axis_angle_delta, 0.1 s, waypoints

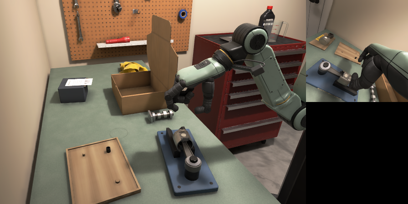R 545 -16 160, 19 -1 -98, 98 -10 19, 30, tips 22 22 129, 22 90 130, 8 52 89, -13 48 79. Base. Camera 778 497 490, -23 -85 -47, -97 25 1

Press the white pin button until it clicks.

done
